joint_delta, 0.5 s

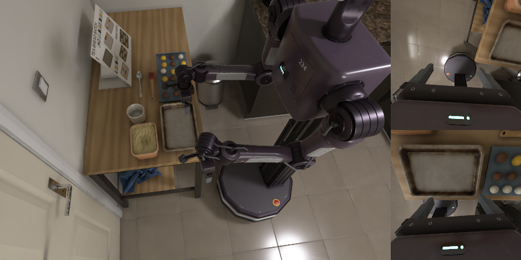R joints -2 -2 11 99 -15 -96 4, 434 -271 953, 0 0 -100, 0 -100 0, 110. L joints 0 -7 -10 105 -22 -107 31, 431 106 1021, 0 0 -100, 0 -100 0, 110. Torso joints 945. Base. Camera 559 470 2014, -11 -47 -87, -97 23 1

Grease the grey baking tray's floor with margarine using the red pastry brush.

R499500500501500500500500 B495387628
